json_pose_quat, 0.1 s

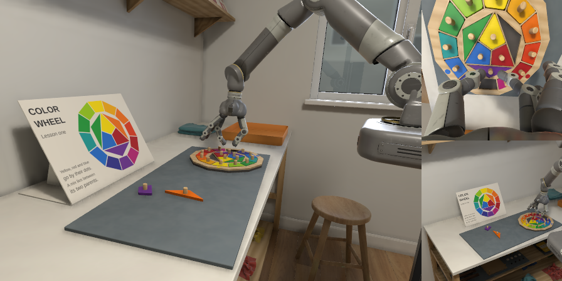R 650 -56 83, 2 10 -100, 94 33 5, 24, tips 0 -25 176, 30 110 168, 0 23 179, -30 110 168. Camera 121 934 341, 52 -82 -23, -84 -54 4
{"arm": {"position": [0.650, -0.056, 0.083], "rotation": [0.021, -0.578, -0.814, -0.044], "gripper": 0.024, "thumb": [0.000, -0.025, 0.176], "index": [0.030, 0.110, 0.168], "middle": [0.000, 0.023, 0.179], "ring": [-0.030, 0.110, 0.168]}}

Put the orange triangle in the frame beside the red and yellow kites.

{"arm": {"position": [0.642, -0.017, 0.089], "rotation": [0.022, -0.590, -0.806, -0.044], "gripper": 0.032, "thumb": [0.000, -0.029, 0.176], "index": [0.030, 0.120, 0.160], "middle": [0.000, 0.027, 0.179], "ring": [-0.030, 0.120, 0.161]}}
